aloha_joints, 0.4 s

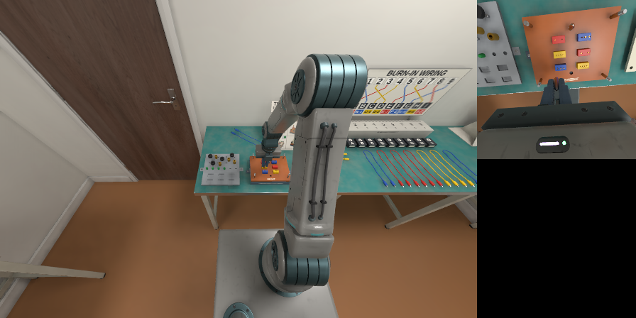R joints 2 28 4 121 -3 31 5, 486 9 931, 1 0 -100, -1 -100 0, 8. Torso joints 566. Base. Camera -1 149 1571, 63 -1 -78, -1 -100 0
[0.037, 0.489, 0.067, 2.109, -0.057, 0.541, 0.085, 0.08, 0.566, 0.000, 0.000, 0.000]

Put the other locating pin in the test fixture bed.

[0.125, 0.582, 0.054, 2.154, -0.069, 0.405, -0.002, 0.00, 0.566, 0.000, 0.000, 0.000]
